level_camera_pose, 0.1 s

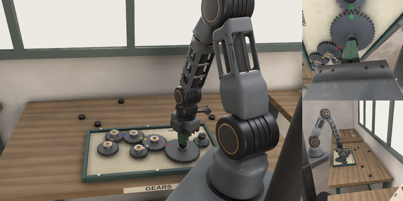R 133 631 793, 0 100 0, 66 0 -75, 0. Base. Camera 710, 1 51 86, 100 -2 0
R533658448500600500566500425000 B500500500

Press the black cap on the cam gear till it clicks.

hold
